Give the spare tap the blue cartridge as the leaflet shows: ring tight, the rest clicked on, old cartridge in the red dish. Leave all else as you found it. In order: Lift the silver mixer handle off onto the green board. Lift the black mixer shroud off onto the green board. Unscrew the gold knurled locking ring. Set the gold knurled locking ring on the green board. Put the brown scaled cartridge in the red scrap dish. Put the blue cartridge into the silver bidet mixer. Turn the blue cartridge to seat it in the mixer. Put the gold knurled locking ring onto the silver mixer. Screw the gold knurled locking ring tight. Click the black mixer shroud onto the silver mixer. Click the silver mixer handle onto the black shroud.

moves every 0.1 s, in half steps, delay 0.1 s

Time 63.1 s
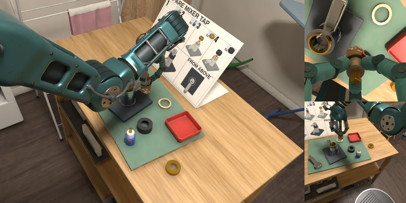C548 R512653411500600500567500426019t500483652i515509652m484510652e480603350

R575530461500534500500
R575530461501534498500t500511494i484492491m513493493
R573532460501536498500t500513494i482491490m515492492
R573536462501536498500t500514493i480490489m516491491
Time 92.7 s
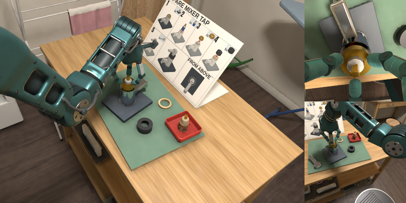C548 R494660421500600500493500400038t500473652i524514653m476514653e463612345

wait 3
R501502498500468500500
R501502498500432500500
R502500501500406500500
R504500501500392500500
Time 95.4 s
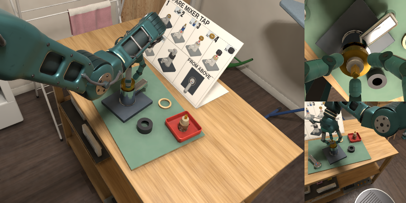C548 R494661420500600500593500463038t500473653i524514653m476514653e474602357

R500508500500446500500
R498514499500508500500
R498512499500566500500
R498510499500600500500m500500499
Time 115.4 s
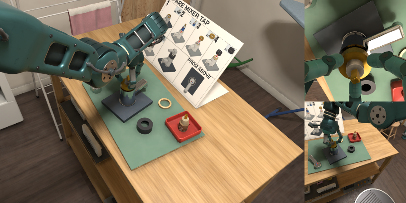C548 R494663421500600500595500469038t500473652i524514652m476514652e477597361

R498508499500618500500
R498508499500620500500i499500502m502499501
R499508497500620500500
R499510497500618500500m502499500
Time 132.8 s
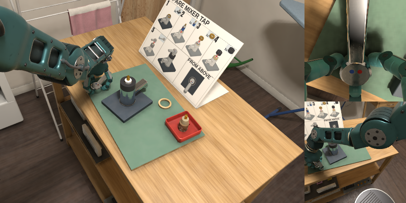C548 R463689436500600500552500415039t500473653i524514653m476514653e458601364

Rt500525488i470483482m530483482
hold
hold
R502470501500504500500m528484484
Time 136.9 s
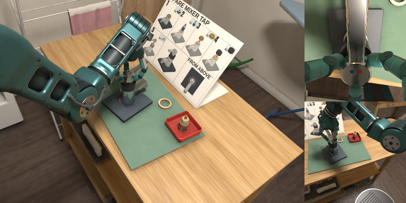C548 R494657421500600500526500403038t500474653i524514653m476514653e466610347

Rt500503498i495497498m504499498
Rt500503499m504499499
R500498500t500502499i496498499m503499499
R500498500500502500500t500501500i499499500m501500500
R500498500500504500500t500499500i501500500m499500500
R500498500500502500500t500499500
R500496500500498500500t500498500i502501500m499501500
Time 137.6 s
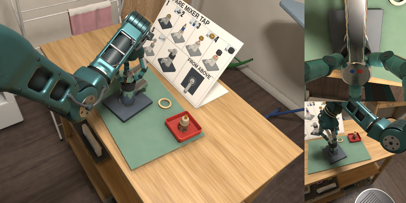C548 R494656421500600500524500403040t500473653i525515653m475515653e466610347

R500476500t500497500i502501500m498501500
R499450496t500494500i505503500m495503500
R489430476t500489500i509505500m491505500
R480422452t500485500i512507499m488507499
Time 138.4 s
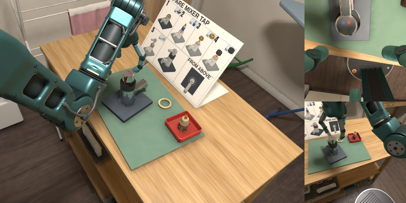C548 R488634407500600502525501403088t500448653i545526653m455526653e464613343

R488486473t500487499i511507499
hold
Rt500497500
R500500500
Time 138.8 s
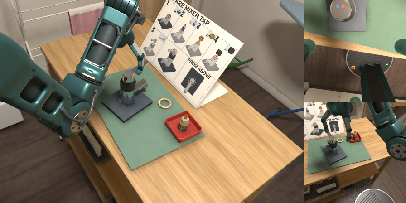C548 R486631402500600501525501403119t500432652i559534652m442534653e463614340

hold
hold
hold
hold
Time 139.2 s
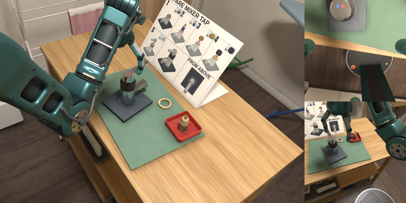C548 R486631402500600500525500403120t500431653i559534652m441534653e463614340

hold
hold
hold
hold
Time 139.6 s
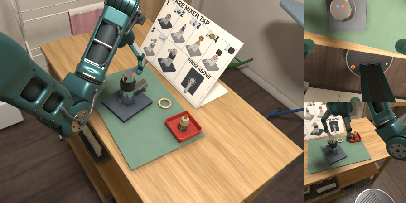C548 R486631402500600500525500403120t500431653i559534652m441534653e463614340

done
